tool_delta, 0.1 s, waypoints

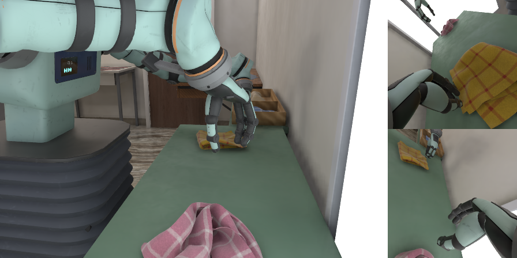R 53 154 439, -1 100 0, 80 1 60, 39, tips 13 14 105, 18 65 105, 4 65 105. L 143 261 867, 0 100 0, -10 0 100, 6, tips 12 -30 105, 18 -49 106, 3 -49 105. Base. Camera 297, 0 29 96, 100 1 0

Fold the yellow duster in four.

R500500500500500502500t500499500i500500500m500501500 L499495498500500500505t500502500i500499500m500498500 B500500500
